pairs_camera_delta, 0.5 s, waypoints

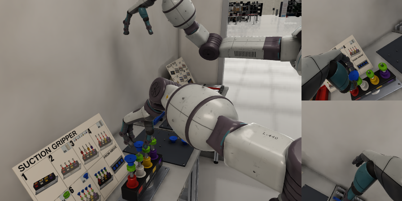R -66 -358 1176, 4 93 36, -91 -12 40, 119, tips 21 -14 152, 30 130 154, 6 130 155. L -45 157 847, 1 93 37, 91 15 -39, 32, tips 22 -32 153, 34 -87 155, 9 -82 154. Base. Camera 670, -4 -93 -36

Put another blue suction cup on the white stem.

R: position x=+0 y=+0 z=+0 | L: position x=-3 y=+4 z=-1 rotation rx=+2.3 ry=+0.6 rz=-1.8 grip=-14 thumb thumb_x=+1 thumb_y=-8 thumb_z=-1 index index_x=-1 index_y=+5 index_z=-1 middle middle_x=+0 middle_y=+1 middle_z=-1 | base forward=+0 left=+0 turn_left=+0.0
